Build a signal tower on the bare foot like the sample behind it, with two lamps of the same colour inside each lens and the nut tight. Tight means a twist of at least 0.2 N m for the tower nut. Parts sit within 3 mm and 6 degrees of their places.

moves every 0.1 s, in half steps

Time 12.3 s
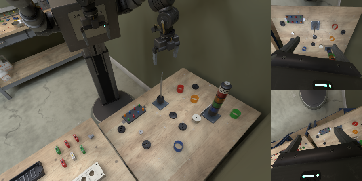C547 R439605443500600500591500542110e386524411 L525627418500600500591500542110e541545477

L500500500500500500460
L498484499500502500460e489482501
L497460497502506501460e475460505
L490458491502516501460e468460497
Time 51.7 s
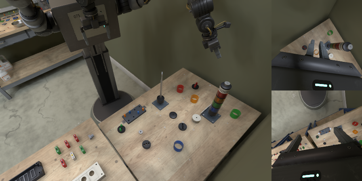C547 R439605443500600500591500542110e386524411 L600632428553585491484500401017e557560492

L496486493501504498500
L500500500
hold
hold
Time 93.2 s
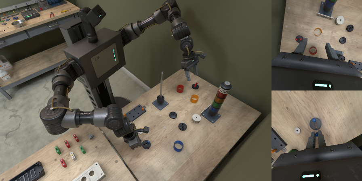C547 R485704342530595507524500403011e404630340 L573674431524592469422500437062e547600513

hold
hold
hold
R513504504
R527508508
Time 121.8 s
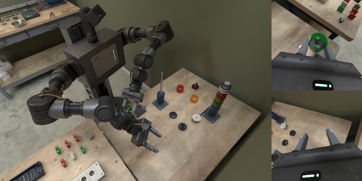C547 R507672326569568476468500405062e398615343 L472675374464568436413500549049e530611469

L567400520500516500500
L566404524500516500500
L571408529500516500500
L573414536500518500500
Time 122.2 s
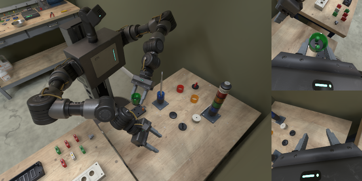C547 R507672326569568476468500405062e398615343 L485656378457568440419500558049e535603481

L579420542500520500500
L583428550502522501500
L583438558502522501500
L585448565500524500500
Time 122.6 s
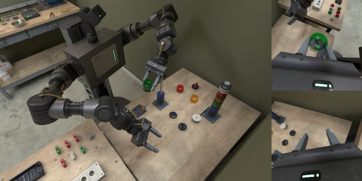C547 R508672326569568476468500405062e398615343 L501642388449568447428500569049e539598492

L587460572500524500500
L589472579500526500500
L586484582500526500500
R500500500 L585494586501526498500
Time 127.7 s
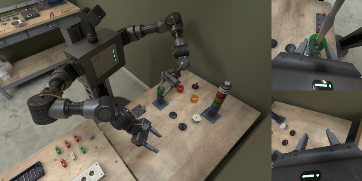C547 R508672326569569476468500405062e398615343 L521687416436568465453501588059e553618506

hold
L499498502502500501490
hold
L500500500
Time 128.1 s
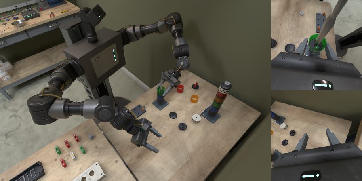C547 R507672326569568476468500405062e398615343 L521687416435568466453500588059e553618505

hold
hold
hold
L500500500500500500513
hold
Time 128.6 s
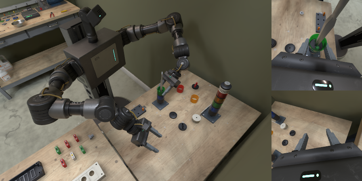C547 R508672326569569476468500405062e398615343 L521687416435568466453500588049e553618505

hold
hold
hold
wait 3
L518480510
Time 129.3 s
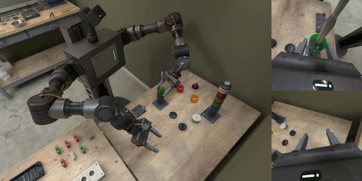C547 R508672326569569476468500405062e398615343 L521687416435568466453500588062e553618505

L536460519
L550442527
L550440529
L534458518
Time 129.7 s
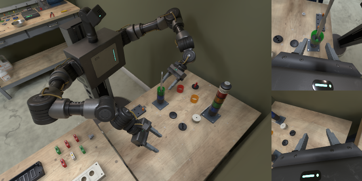C547 R508672326569568476468500405062e398615343 L530676421436568465453500588062e552613510

hold
L502500501
hold
hold
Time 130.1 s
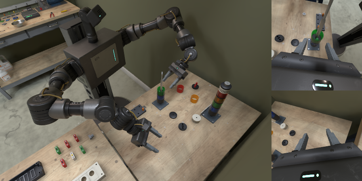C547 R508672326569569476468500405062e398615343 L531675421435568466453500588062e552612511

L507456504500500500460
L513414506500500500460
L511380505498500499460
L501378502500500500460
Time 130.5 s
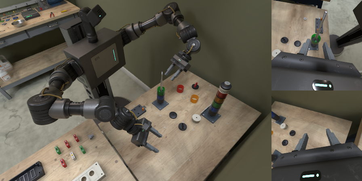C547 R508672326569568476468500405062e398615343 L533658422436568465453500588037e550606513

L496374499
L492378498
L479382492500496500500
L460388486500492500500
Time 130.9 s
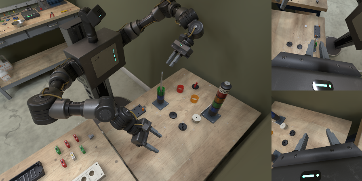C547 R508672326569569476468500405062e398615343 L530635421436568464451500587019e544595513

L433406478500488500500
L413430470500482500500
L396460463500478500500
L389482461500476500500
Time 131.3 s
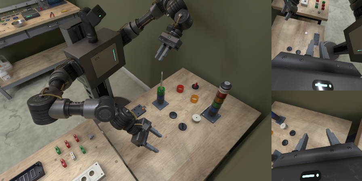C547 R508672326569569476468500405062e398615343 L513622415441569457441500581019e540590514

L390508461500474500500
L392530462499470502500
L408560466498466501500e505512485
L429586473498462499500
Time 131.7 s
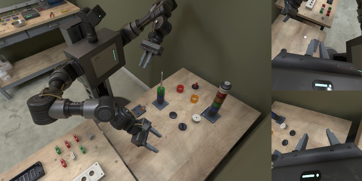C547 R507672326569569476468500405062e398615343 L493630408452569446425500567019e540591511

L458608481500462500500
L480620490499462502500
L497624495499466502500
L504626499500466500500e516538467
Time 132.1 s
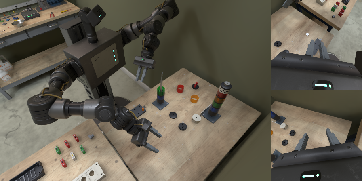C547 R508672326569569476468500405062e398615343 L489653406466568435411500546019e543597506

L506624500500468500500e510538459
L504624499500468500500
L505626497500468500500
L507624498501466498500
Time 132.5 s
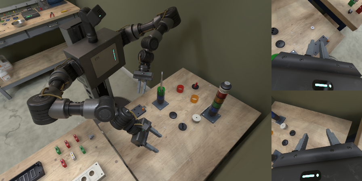C547 R507672326569569476468500405062e398615343 L490678406481568429403499525019e545606497

L508624500501466498500e495562425
L506616500500468500500e490560428
L504598501500474500500
L504574501498480499500
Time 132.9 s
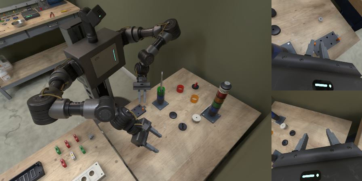C547 R508672326569569476468500405062e398615343 L491699406496569427400499506019e544618483

L504542501499488498500
hold
hold
hold
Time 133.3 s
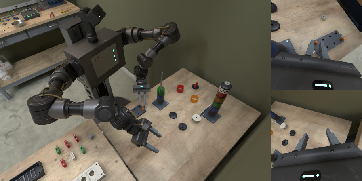C547 R508672326569568476468500405062e398615343 L492703406499568427400500502019e543622480

hold
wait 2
L501498498
hold
hold
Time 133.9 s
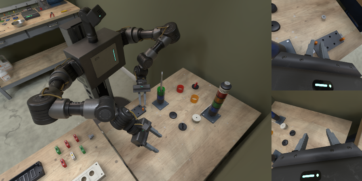C547 R508672326569569476468500405062e398615343 L492703405499568427400501502019e543622480

hold
L500516492
L499530483
L500538479501500502500
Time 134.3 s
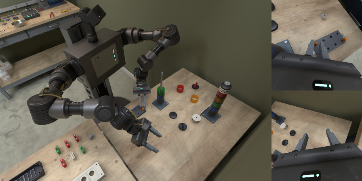C547 R508672326569568476468500405062e398615343 L492706403499568427400500502019e543625478

L500532479
L501520488
hold
hold
hold
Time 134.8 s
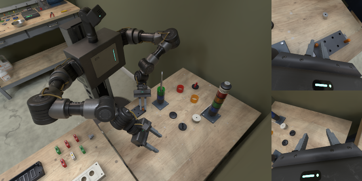C547 R508672326569568476468500405062e398615343 L492710401498569427400499502019e544630477

L500500500500500500481
hold
hold
hold
hold
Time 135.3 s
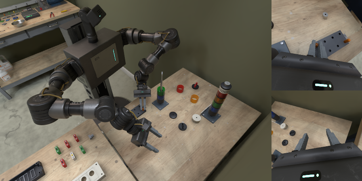C547 R508672326569569476468500405062e398615343 L492710401498569427400499502010e544630477

hold
hold
hold
L499480502
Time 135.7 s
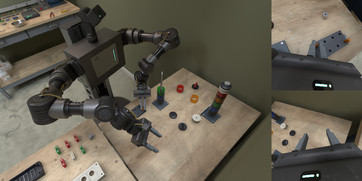C547 R508672326569569476468500405062e398615343 L492710401498569427400499502011e544630477

L499460502
L499444502e484438504
L498436501
L496418501
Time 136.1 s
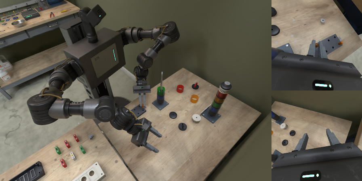C547 R508672326569568476468500405062e398615343 L492698401498569427400499502011e542620478

L493400502
L490386505e468396532
L488378507e463394539
L488376507e463400547
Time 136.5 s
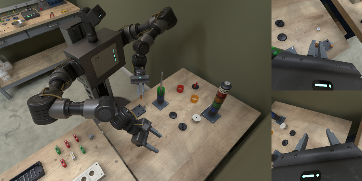C547 R508672326569568476468500405062e398615343 L490676402498569427400500502011e536601485

L488378505e466414552
L498378499e471428556
L510380495e481444557
L532390482498502499500e495466553
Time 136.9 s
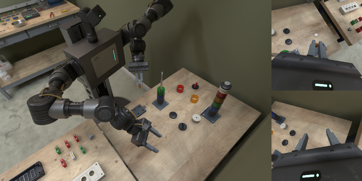C547 R507672326569568476468500405062e398615343 L490652402498569427400500502011e530586495

L557404469498504499500e506486542
L582432456500506500500e518508524
L597458447500506500500e524522509
L604484445500504500500e527534493
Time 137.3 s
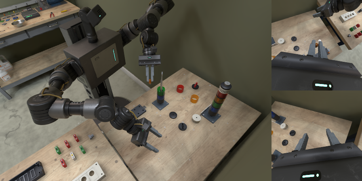C547 R508672326569569476468500405062e398615343 L506640393495569428400500506011e533586501

L606500444498504499500e526538483
L604518443498506499500e524544474
L601536447498508499500e524548469
L592556450500508500500
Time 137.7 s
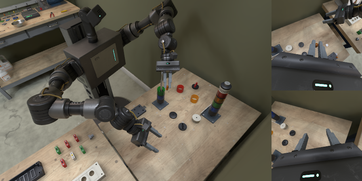C547 R507672326569568476468500405062e398615343 L526644382492569428401500511011e538594496

L584572456500508500500
L568588462498508499500
L557602469498510499500
L545610476498510499500
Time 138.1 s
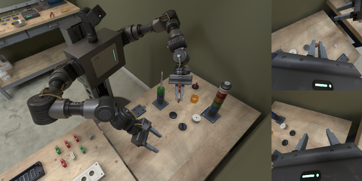C547 R508672326569568476468500405062e398615343 L540662375487568428402500517011e542607489

L537614482500510500500
L532616482500510500500
L532614482500510500500
L532614484500510500500
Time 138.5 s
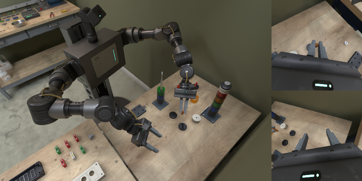C547 R508672326569568476468500405062e398615343 L546685371482569430403499524011e546623483

L529610486500508500500
L520594489498506499500
L510572495
L504540499
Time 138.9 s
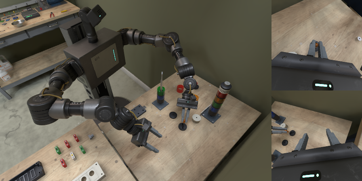C547 R508672326569569476468500405062e398615343 L550702369479568430404500528011e546637478

L500514500
hold
hold
hold
L496502486
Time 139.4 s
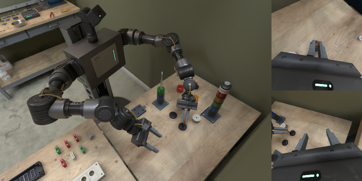C547 R508672326569569476468500405062e398615343 L550703369480568430404500528011e546638478

L491504474
L490510472
L494514479
L497518491
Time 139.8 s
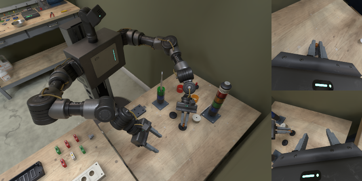C547 R507672326569569476468500405062e398615343 L548705364479568430404500528011e542640473

L501518498
L500518500
L500516500
L500510500
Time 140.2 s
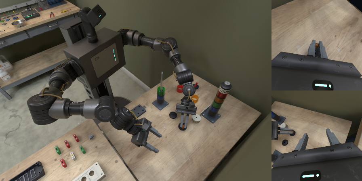C547 R508672326569569476468500405062e398615343 L548709364479568430404500528011e542643472

hold
hold
L500502500
hold
L500504500
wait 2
L500504500502500501510
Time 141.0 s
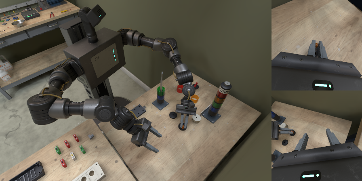C547 R507672326569568476468500405062e398615343 L548709364480568429404500528011e542643472

L500504500502500501506
hold
hold
hold
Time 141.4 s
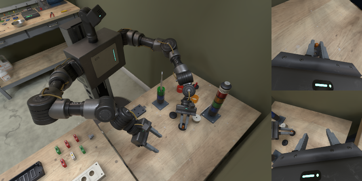C547 R508672326569569476468500405062e398615343 L548710364479568430404499528017e542644472

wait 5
L499498502
hold
hold
L500498500
hold
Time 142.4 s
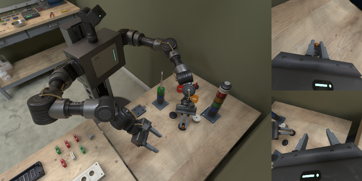C547 R508672326569569476468500405062e398615343 L548709364479568430404499528017e542643472

hold
L504482520500500500503
L510460538
L509434547
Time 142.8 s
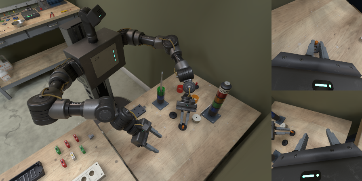C547 R508672326569569476468500405062e398615343 L549704369480568430404499528020e544640476

L496420541502500499500e517430542
L476408512505502497500e494422513
L457404483509502498500
L439404467511500497500
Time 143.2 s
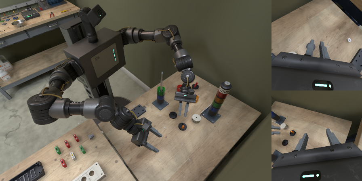C547 R508672326569568476468500405062e398615343 L544686370480571433404500528020e544626480

L432408467511500497500
L425410471509500497500
L419416476509500497500
L406430485511500497500
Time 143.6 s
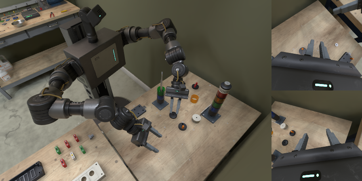C547 R508672326569569476468500405062e398615343 L529669365482576438404500528020e534612473

L396446492511500497500
L389470507511500497500
L387492521509500498500
L390518534509500498500
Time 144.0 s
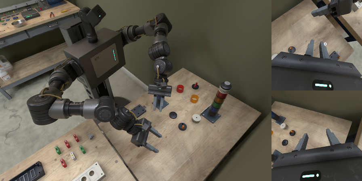C547 R507672326569568476468500405062e398615343 L507664367484581443404500527020e526603470

L394538542e487484500
L402554548504502499500e494494498
L407564552504502499500e499506496
L415572554e501516488
